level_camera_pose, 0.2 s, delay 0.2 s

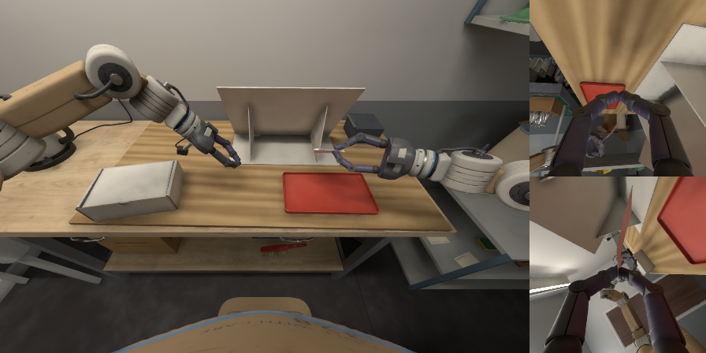R 187 289 346, -86 18 48, -14 82 -56, 0, tips 0 -6 146, 0 6 146. L -82 352 374, 59 80 10, -17 0 99, 0, tips 0 9 145, 0 -5 146. Base. Head 0 48. Camera 484, 0 75 67, 100 0 0
R547572336414518548486582444000t500500500i500500500 L479588344559580510483500599000t500500500i500500500 B500500500 E500500

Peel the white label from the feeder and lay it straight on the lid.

R525573333403515519500581441001t500503498i500493497 Lt500498499i500503499 E501499
